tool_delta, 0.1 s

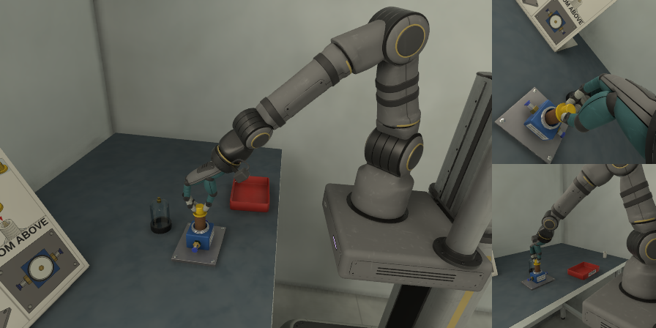R -79 412 583, 2 100 0, -99 2 11, 10, tips 13 29 104, 18 53 105, 3 50 105. Base. Camera 1371, 2 46 89, 100 -5 0

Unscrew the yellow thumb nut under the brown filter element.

R499501499499500461490t502522491i499485494m501494497 B500500500
